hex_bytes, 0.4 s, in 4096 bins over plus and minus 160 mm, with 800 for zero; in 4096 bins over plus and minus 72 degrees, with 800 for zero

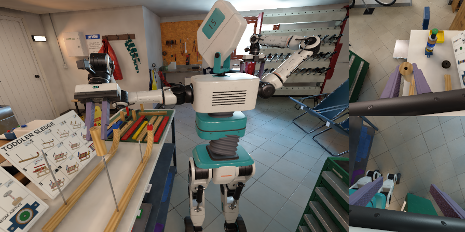R 536 236 1153, 0 100 0, 100 0 6, 128. L -243 237 412, 6 77 -64, -100 0 -9, 30. Base. Camera 602, -2 40 92, 100 4 0

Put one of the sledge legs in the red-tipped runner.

8008008008008008000007B57FE85C800800800FFF800800800
